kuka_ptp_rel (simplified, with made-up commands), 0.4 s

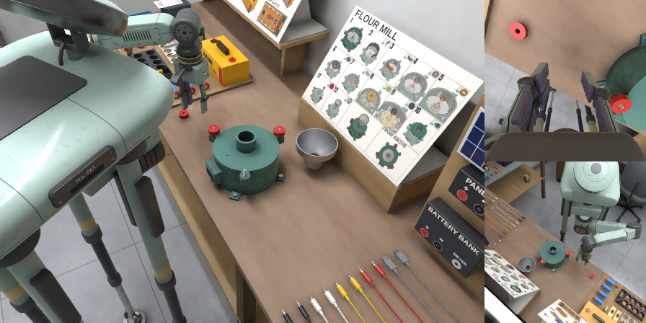R joints -81 109 58 134 54 98 115, 502 27 928, 0 0 -100, 5 -100 0, 48. Torso joints 553. Base. Camera -224 -598 1651, 59 38 -71, 53 -85 0

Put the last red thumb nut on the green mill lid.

PTP_REL {A1 -6.33, A2 2.10, A3 6.97, A4 -2.04, A5 3.84, A6 -4.66, A7 -29.39}
SET_torso({t1 -1.1})
